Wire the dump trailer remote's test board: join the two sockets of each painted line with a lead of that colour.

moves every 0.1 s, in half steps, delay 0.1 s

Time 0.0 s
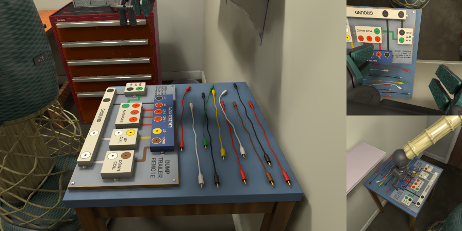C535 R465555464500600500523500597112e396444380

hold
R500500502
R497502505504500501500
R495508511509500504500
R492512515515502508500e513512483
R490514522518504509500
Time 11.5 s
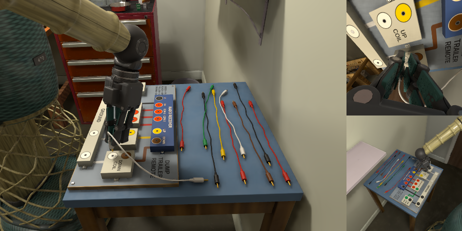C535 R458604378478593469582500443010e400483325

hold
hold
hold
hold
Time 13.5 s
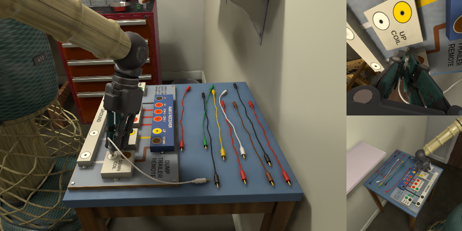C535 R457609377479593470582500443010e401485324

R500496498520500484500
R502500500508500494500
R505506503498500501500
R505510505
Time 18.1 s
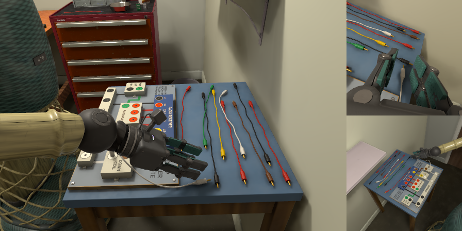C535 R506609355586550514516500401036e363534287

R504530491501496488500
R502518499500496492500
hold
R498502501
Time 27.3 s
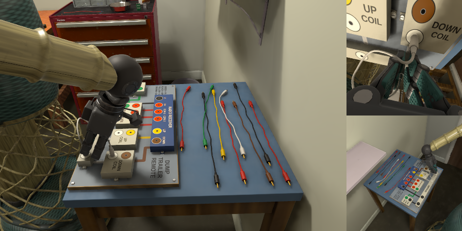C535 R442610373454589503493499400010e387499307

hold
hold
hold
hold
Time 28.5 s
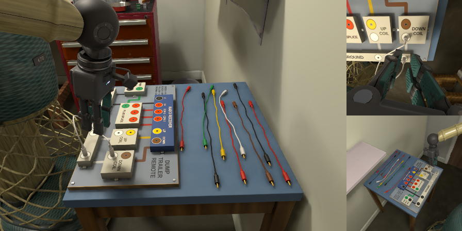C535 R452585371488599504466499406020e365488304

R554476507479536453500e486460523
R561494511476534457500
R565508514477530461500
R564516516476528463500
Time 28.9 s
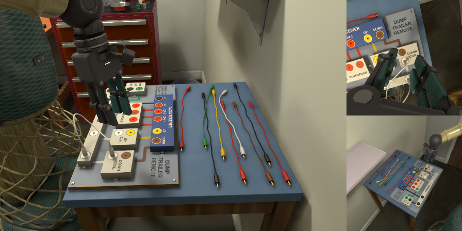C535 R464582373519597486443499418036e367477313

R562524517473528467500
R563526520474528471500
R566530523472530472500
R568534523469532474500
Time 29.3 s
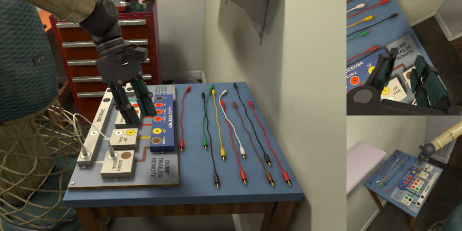C535 R478588377534586462426500433036e388466333

R570536526469534476500e638508608
R571536528468534478500e640528609
R569540528468534480500
R570540532467536484500
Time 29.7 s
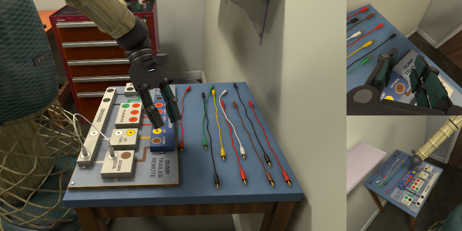C535 R493595382533569435411500454036e417469357

R570542534465538485500
R572548534464540489500
R574554535465540491500
R562552534468536494500
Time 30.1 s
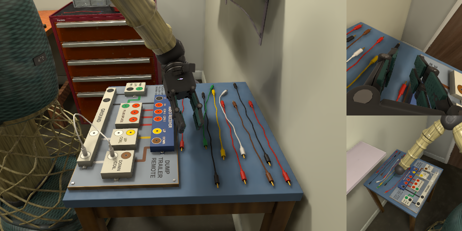C535 R509605388516547413402500482036e443486386

R547546528476530496500
R529534517484520498500
R516524510492512500500
R505512505
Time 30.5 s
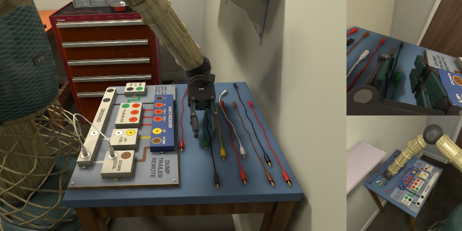C535 R516613393500535406400500500036e453501399

R501504502498500500500
R500500500
hold
hold
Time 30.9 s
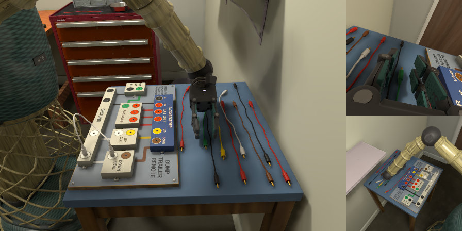C535 R517613393500534406400500500036e454502400

hold
R498500500
hold
hold
R500498500
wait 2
R500502500500500500485
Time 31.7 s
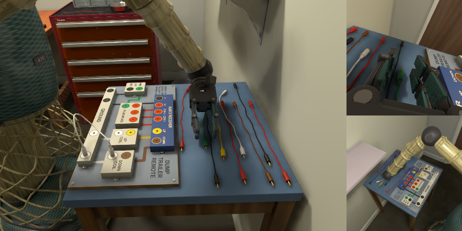C535 R516613393500534406400500500036e454502400

R498506501
R498510501500498500500
R498512501
R498512501
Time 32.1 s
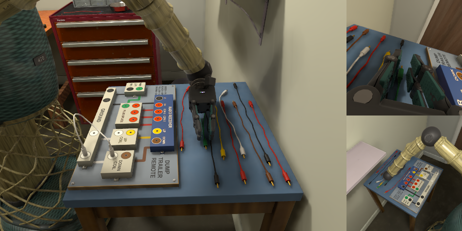C535 R516615393501534406400500499021e454503400

R498512501
R500510500
R500510500
R500500500
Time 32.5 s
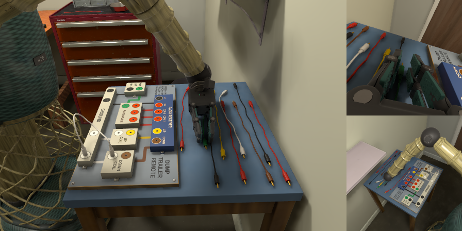C535 R516617393501534406400500499021e455504400

R500498500
hold
hold
hold
hold
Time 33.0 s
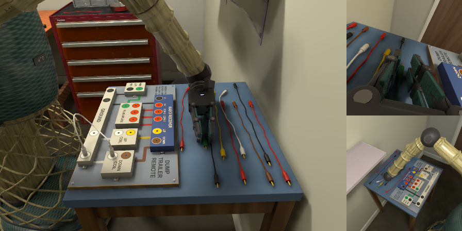C535 R516617393501534406400500499021e455504400

R500500500500500500479
hold
hold
hold
hold
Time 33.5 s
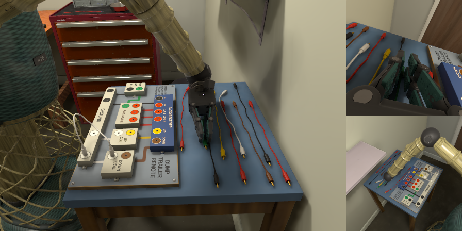C535 R516617393501534406400500499010e455504400

hold
R489482501510494500500
R476464504520486501500
R455450516536480505500
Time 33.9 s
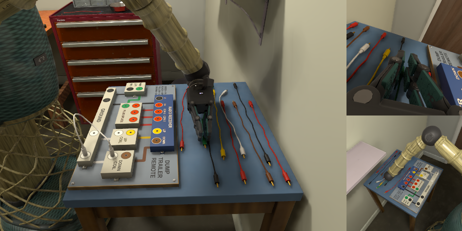C535 R514613393506541409400500493010e451497396

R438446532548476508500
R430450549553476509500
R425460562557476512500
R426470572558478516500
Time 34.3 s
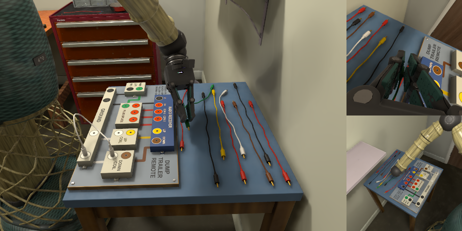C535 R499603404518572432403500475010e434480373

R429478579557480520500
R431484586556482522500
R434490591556482524500
R437494596556484524500
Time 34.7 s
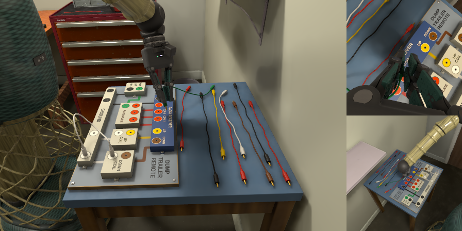C535 R484599422513594469408500461010e424481352

R439500598555486526500e497568423
R441504603555488528500e510582435
R444510600552490530500e519588447
R452516585545492526500e524586461
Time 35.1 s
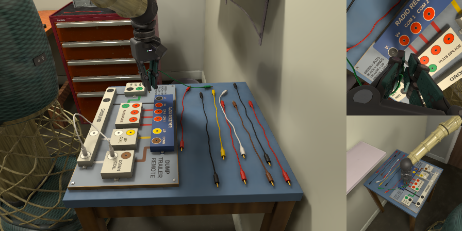C535 R472599444495600508412500452010e425495339

R463522567538494522500
R476522546527498515500
R487520526518500511500
R493512513509500506500
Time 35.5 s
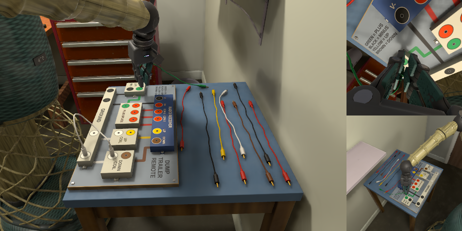C535 R466603454484595528414500450010e429508334

hold
hold
hold
hold
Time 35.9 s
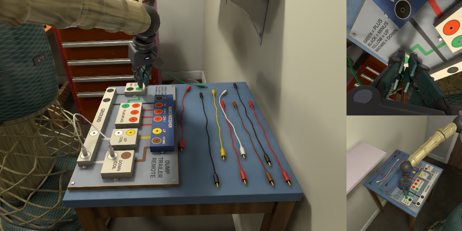C535 R465604454483594529414500450010e429509334

hold
R502502500
hold
hold
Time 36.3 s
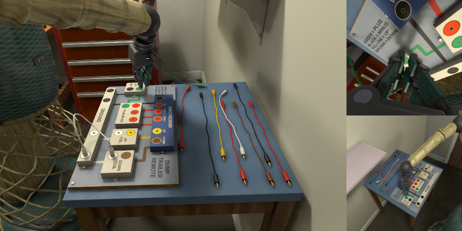C535 R466604454483594529414500450010e429510334

hold
hold
hold
hold
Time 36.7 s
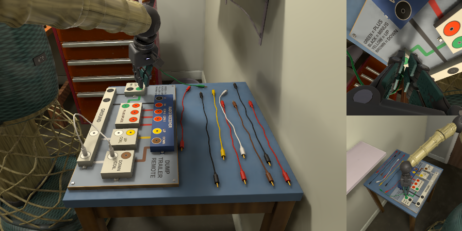C535 R466604454483594529414500450010e429510334

hold
hold
hold
hold
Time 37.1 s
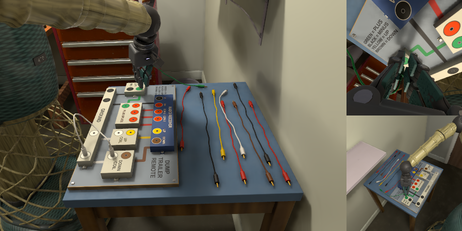C535 R466604454483594529414500450010e429510334

hold
hold
R498502501
R496506501
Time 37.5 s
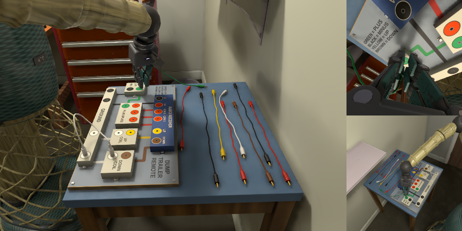C535 R466604454483594529414500450010e429510334

R494508500
R496510501
R498510500
R500512500
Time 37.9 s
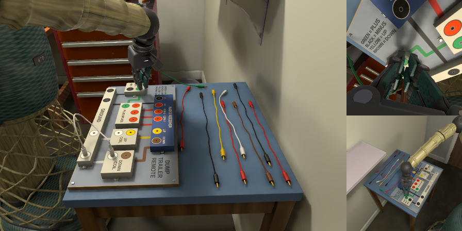C535 R465606455483594529414500450010e430510334

R500512500
R500512502
R500512500
R500512500
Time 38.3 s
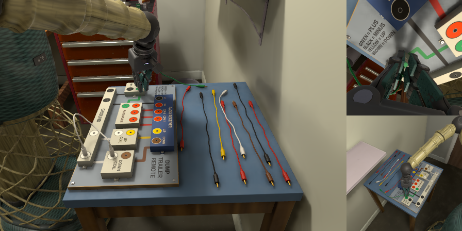C535 R465608455483594529414500450010e430511334

R500512500
R500514500
R500516500
R500516502
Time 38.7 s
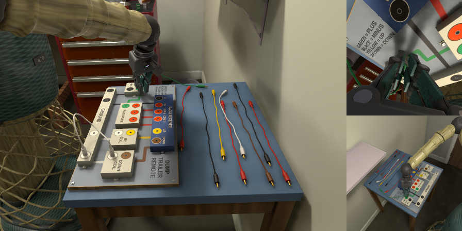C535 R465610454482594530414500450010e431513334

R500522502498500500500
R500526502
R500500502498500500500
hold
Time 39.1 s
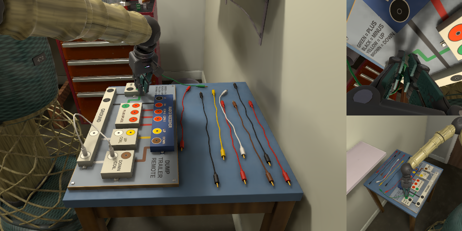C535 R465610454482593531414500450010e430513333

R500500502
hold
hold
hold
R500502502498500500510
